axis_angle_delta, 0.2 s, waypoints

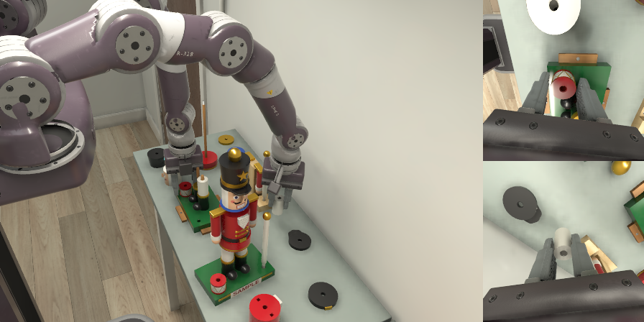R 538 -123 81, 2 11 -99, -84 54 5, 26. L 356 66 41, 0 1 -100, 98 -17 0, 43. Base. Camera 116 -797 780, 34 73 -59, 91 -42 1

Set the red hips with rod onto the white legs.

right position: -4.6 0.3 3.1; rotation: -0.05 0.49 0.87 7.5; gripper: 2.1
left position: 0.1 0.1 2.8
base: 0.0 0.0 0.0
